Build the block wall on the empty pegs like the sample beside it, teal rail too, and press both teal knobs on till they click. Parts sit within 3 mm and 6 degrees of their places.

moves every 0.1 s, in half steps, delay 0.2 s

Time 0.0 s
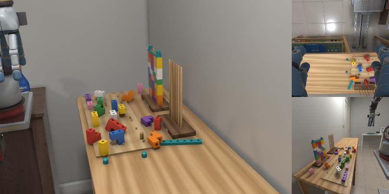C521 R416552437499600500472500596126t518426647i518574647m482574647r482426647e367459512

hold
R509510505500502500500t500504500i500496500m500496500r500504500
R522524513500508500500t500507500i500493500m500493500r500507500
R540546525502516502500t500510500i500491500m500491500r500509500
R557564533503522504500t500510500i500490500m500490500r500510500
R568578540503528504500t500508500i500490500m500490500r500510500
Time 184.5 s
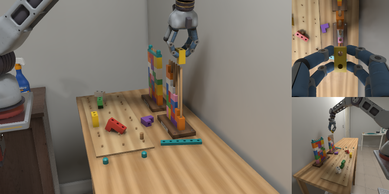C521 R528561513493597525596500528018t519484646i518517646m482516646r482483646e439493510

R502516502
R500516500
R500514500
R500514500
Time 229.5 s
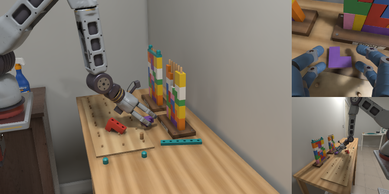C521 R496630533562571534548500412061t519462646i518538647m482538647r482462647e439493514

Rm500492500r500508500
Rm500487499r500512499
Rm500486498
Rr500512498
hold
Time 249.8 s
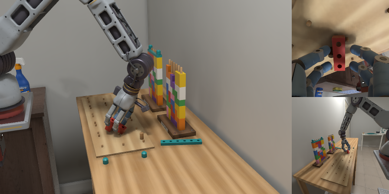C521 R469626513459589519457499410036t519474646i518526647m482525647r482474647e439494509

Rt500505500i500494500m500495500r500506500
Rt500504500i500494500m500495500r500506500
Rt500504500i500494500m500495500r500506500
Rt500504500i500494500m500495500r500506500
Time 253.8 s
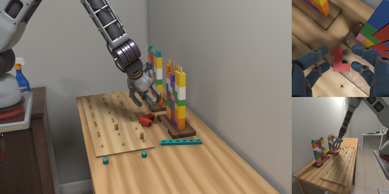C521 R498618536529587540582500442043t519471646i518529646m482529646r482471646e429483515

hold
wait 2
R502500502502502512500i500499500r500501500
R506500503505506522500
R510502503504508528500t500506499i500490498m500491498r500510498
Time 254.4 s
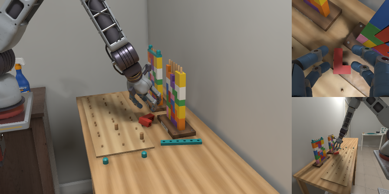C521 R499618537527587541582502442043t519471646i518529646m482529646r482471646e430484515

R508504503504508528500t500501500i500499500m500499500r500501500
R507514505502504518500t500502500i500497500m500498500r500503500
R505526509501502508500t500500501i500503501m500501501r500498501
R504528514
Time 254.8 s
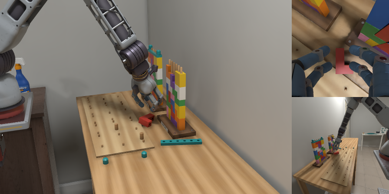C521 R500618537515590542577516439036t519473646i518525646m482526646r482475646e434488515

R504528514
R504532516
R506538517
R506534515
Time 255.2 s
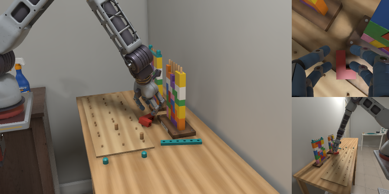C521 R501624540514590542577517438037t519474647i518526647m482526646r482474647e438491517

R505522509
R501510506
hold
hold
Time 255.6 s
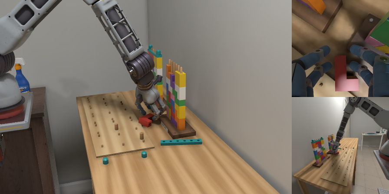C521 R502630542513590542577517438037t519474647i518527647m482526646r482474647e441495518

hold
Rm500490500r500510500
Rm500491501r500509501
Rm500491500r500509500
Rm500493500r500507500
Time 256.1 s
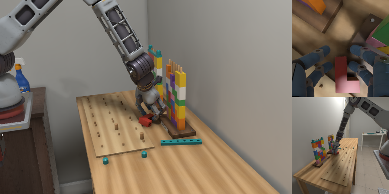C521 R502630542514590542577517438037t519474647i518527647m482520647r482480647e441495518

Rm500489499r500511498
Rm500489498r500512498
Rm500488497
hold
hold
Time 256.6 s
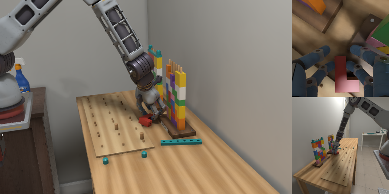C521 R502630542514590542577517438037t519474647i518527647m482517648r482482649e441495518

R494480501r500512496
R480462501500498500500
R454458500501488494500
R429472499501476490500
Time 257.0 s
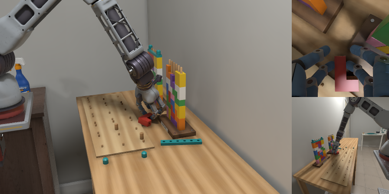C521 R500626542514590542577517439037t519474647i518527647m482517649r482482649e438492518

R421484498500468486500
R427494499500464484500
R433500499502464484500
R435500498502464484500
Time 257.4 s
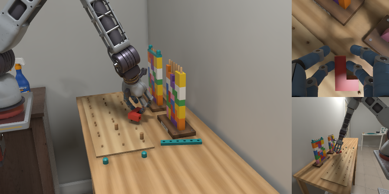C521 R486622542513588545589510455037t519474647i518527647m482517649r482482649e431485517

R441500500500470486500
R452500500501478490500
R472500500
R490500499500496498500
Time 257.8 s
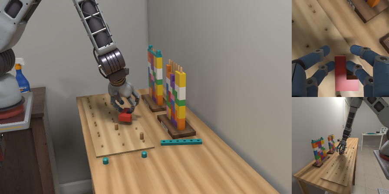C521 R474622542512587548597501474037t519474647i518527647m482517649r482482649e427482515

hold
hold
hold
R502510500497500504500
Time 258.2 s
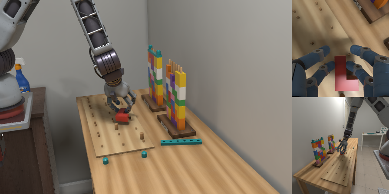C521 R473622542512587548597500476037t519474647i518527647m482517649r482482649e427481515

R502520500493502507500
R502524500
R500518500
R500512500
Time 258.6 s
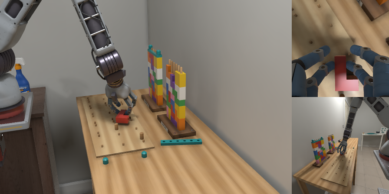C521 R473626542510588546597502475037t519474647i518527647m482517649r482482649e429483516

R500508500
hold
R500502500
hold
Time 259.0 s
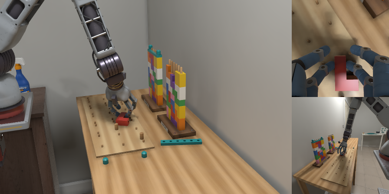C521 R473627542510588546597502475037t519474647i518527647m482517649r482482649e430484516

hold
Rm500510500r500490500
hold
Rm500509499r500491499
Rm500510499r500491499
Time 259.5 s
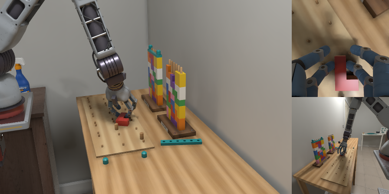C521 R473627542510588546597502475037t519474647i518527647m482523649r482476649e430484516

Rm500506499r500494499
Rm500503499r500497499
hold
hold
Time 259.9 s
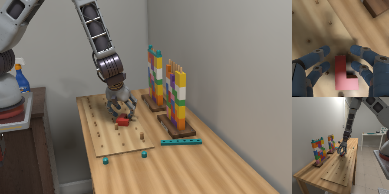C521 R473627542510588546597502475037t519474647i518527647m482531648r482469648e430484516

hold
R499482494t500496500i500504500
R498464482502500500500t500492500i500508500m500504500r500497500
R495458458510500497500t500489500i500510500m500507500r500493500
R492472437521500493500t500489500i500511500m500510500r500490500
R491486431529498492500i500508500
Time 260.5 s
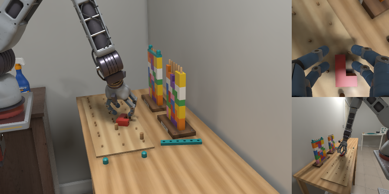C521 R473622539511587548597502475051t519466647i518533647m482534647r482466647e426481513

R492496439535498489500i500505500
R493502444537500489500
R494502442535502487500
R495502448529500490500
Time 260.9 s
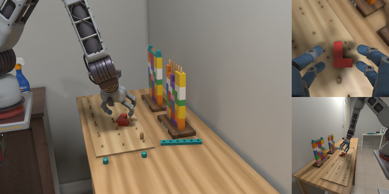C521 R471619527515573566597501476066t519459647i518541647m482541647r482459647e428486497

R495502460521500493500
R497502478
hold
R500500500
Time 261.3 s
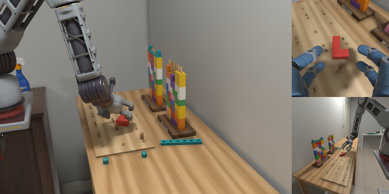C521 R470619519519562576597500476066t519459647i518541647m482541647r482459647e430492485

hold
hold
R502512516i500499500m500499500r500500499
R504526532500498498500t500506499i500492499m500492499r500508499
R508538545t500501500i500499500m500499500r500501500
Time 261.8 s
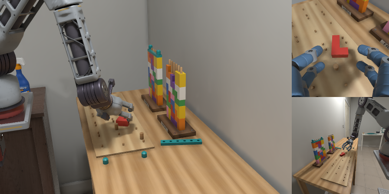C521 R470621521519562576597500476065t519459647i518540647m482541647r482459647e430492486

R510538545t500504500i500495500m500495500r500505500
R511528537t500499500i500502500m500502500r500499500
R507518521i500501500m500501500
R503506508t500499500
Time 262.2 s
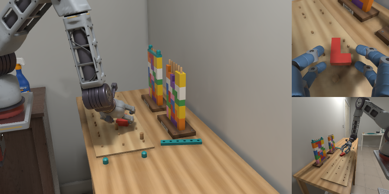C521 R472627529519562577597500477059t519462647i518537646m482537647r482463647e437497490

R501502504
hold
hold
hold
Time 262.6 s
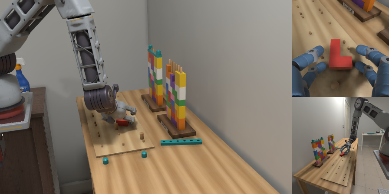C521 R472628529519562577597499477060t519462647i518538646m482538647r482462647e438498490

Rm500488500r500512500
hold
Rm500489500r500511500
Rm500491499r500509499
Rm500487498r500513499
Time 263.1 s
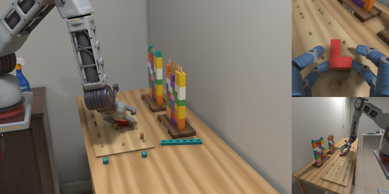C521 R472628529519562577597499477061t519462647i518538646m482530647r482470647e438498490

hold
Rm500488498
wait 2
R498478498
R493458495501502504500
R491454491499508522500
R491470491498516545500
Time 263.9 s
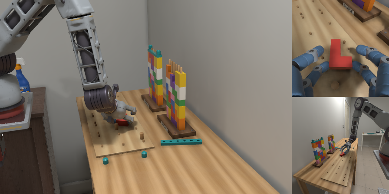C521 R472625529519562577597499476061t519462647i518538646m482530648r482470648e435494491

R493480495496524559500
R496488497492528564500
R497492496488530566500
R497492496486530564500
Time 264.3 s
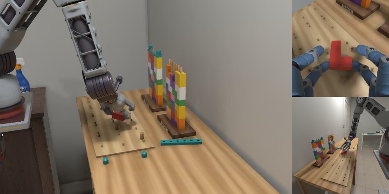C521 R470619527506569572587532462061t519462647i518538646m482530648r482470648e431489495

R496492499484532563500
R496494499482534563500
R498494498478534561500
R497496496476534560500
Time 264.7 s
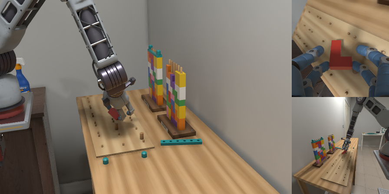C521 R469618526492575565561556443061t519462647i518538646m482530648r482471648e431488499

R498494498473536558500
R497496496471538556500
R496496499467538553500
R496496499464536551500
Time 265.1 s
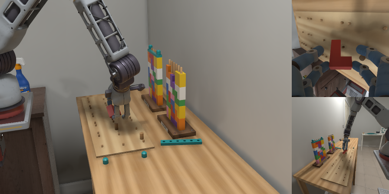C521 R468617525473580554515559421061t519462647i518538646m482530648r482471648e433489504

R496496499462536549500
R497496496460538548500
R496494497456538546500
R496494497455536542500
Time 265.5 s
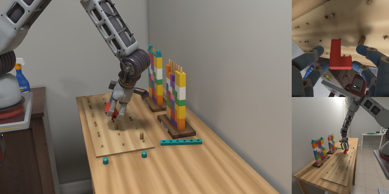C521 R467616524460581544481539410061t519462647i518538646m482530648r482471648e436491508

R496496497462528533500
R496498497473520522500
R498498498485512512500
hold
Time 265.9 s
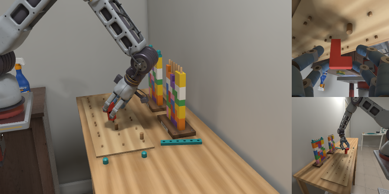C521 R466615523448579531455505411061t519462647i518538646m482530648r482471648e439493511

R500500500
hold
hold
R500516502504500499500
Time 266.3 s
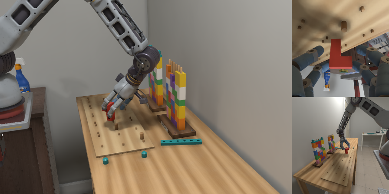C521 R465615523446579530452500413061t519462647i518538646m482530648r482471648e439493512

R502530502506498501500
R502532502
R500520502
R498512500
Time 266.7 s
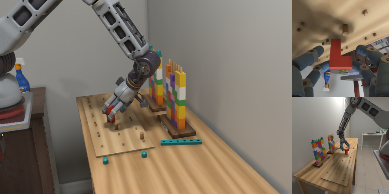C521 R466620523446578531452502412061t519462647i518538646m482530648r482471648e442496511

R500508500
hold
R500502500
hold
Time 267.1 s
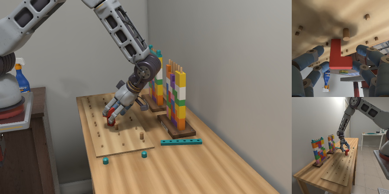C521 R466622524446578531452502412061t519462647i518538646m482530648r482471648e443498511

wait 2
Rm500514500r500486500
Rm500516501r500484501
Rm500517501r500483501
Rm500509499r500491499
Rm500500498r500500498
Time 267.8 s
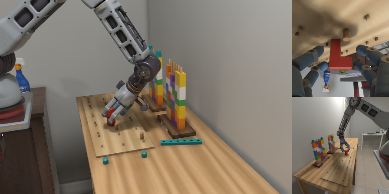C521 R466622523446578531452502412061t519462647i518538646m482542649r482459649e443498511

Rm500497498
Rm500497499r500503498
hold
Rm500499500
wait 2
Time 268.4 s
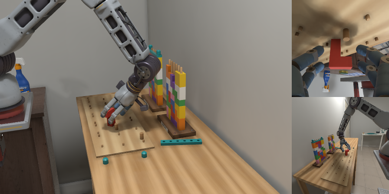C521 R466622523446578531452502412061t519462647i518538646m482543647r482457646e443498511

R503478504t500503500i500497500m500497500r500504500
R503458508500496498500t500505500i500495500m500493500r500507500
R500454512500478488500t500505500m500490500r500510500
R496468517501456480500t500505500i500495500m500489500r500510500
R494480519501440476500t500505500i500495500m500495500r500505500
R496488517501434476500t500501500i500499500m500499500r500501500
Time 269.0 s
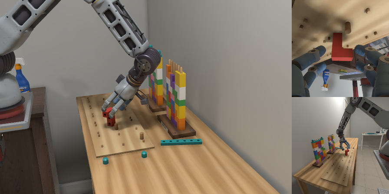C521 R466615525447581526461504408051t519467647i518534646m482535647r482465646e437491515

R496492515499430480500t500507498i500491498m500491498r500509498
R496492515498430482500t500501500i500499500m500498500r500501500
R496494517496428486500t500503500i500496500m500496500r500503500
R496494515495428491500t500498501i500502501m500502501r500498501
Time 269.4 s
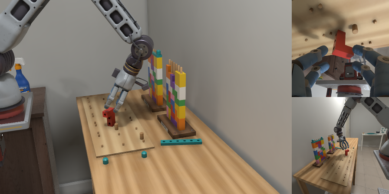C521 R465612527453588503507508401039t519472646i518528646m482528646r482472646e432485524

R496494515493428495500
R496494515492428497500
R496494515490428501500
R494496517488432504500
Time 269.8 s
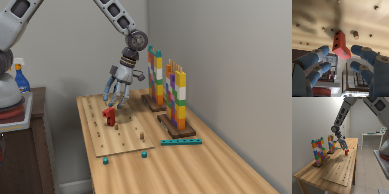C521 R465611530465590476560502420042t519471647i518529646m482529647r482471646e427482534

R496496515489446506500
R495498511493462505500
R499500504497478504500
hold
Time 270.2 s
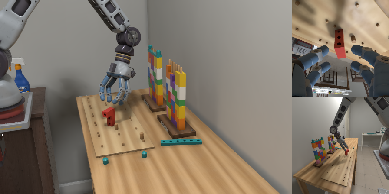C521 R464610532475587458586500448042t519471647i518529647m482529647r482471647e424481541

hold
hold
R497510496498500498500t500503500i500497500m500497500r500503500
R495522491498498498500t500504499i500495499m500494499r500505499
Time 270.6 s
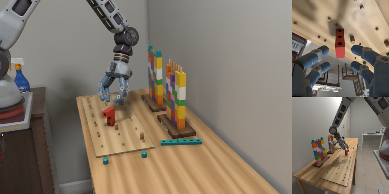C521 R464610532476587457588500452042t519471647i518529647m482529647r482471647e424481541

R492526489t500501500i500499500m500498500r500501500
R492526487t500502500i500498500m500497500r500502500
R492530485t500500501i500500501m500501500r500500501
R491536481
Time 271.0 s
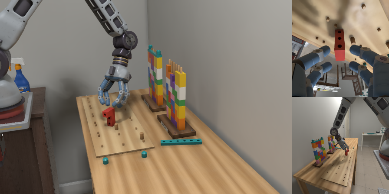C521 R463615530477586455588499453036t519474646i518526646m482525647r482474646e426483542

R492532483
R492522489
hold
R500502498
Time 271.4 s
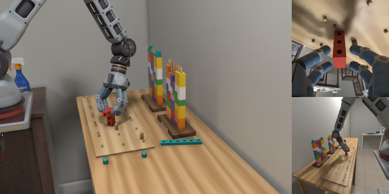C521 R461621527477586456588500453036t519474647i518526647m482526647r482474647e429486541

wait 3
Rt500505499i500496499m500497500r500504499
Rt500506499i500494499m500495500r500506499
Rt500506500i500494500r500506500
Rt500505500i500496500m500495500r500504500
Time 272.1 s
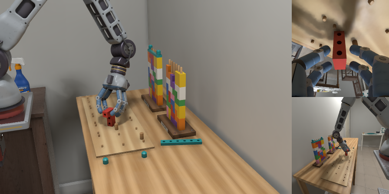C521 R461621527477587456588499453031t519477647i518524647m482525646r482476647e429486541

Rt500505500i500496500m500495500r500504500
Rt500505500i500495500m500495500r500505500
Rt500499500i500499500m500495500r500505500
Rt500502499i500496499m500497499r500503499
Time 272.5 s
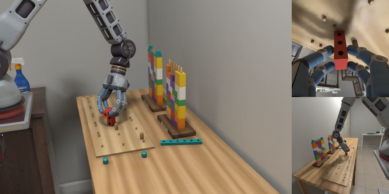C521 R461621527477587456588499453020t519483647i518519647m482519647r482482647e429486541

Rt500508497i500490496m500491496r500509496
Rt500512496i500485494m500485494r500515494
R502490500t500513495i500483493m500484493r500516493
R506468499t500512495m500484494
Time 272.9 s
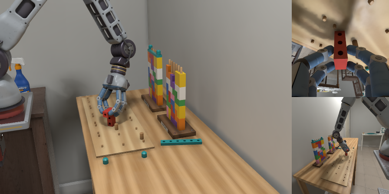C521 R461621527477587456588499453019t519483647i518518646m482518646r482483646e429486541

R520442497508498503500r500515494
R544422496521494507500
R565416491536488511500
R579416490550484512500
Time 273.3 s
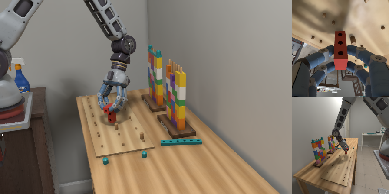C521 R465611527476589460589504455018t519484646i518518646m482517646r482483646e424481537

R581422485560482512500
R581426485564480510500
R577430488565478506500
R573432488567478501500
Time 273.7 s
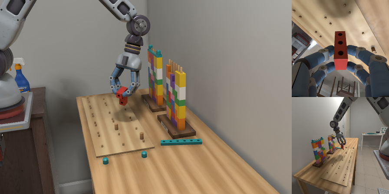C521 R479597526471595488592524468018t519484646i518518646m482517646r482483646e424479525

R571436487568478499500
R571438487568480495500
R571438487567482491500
R571438489567482487500
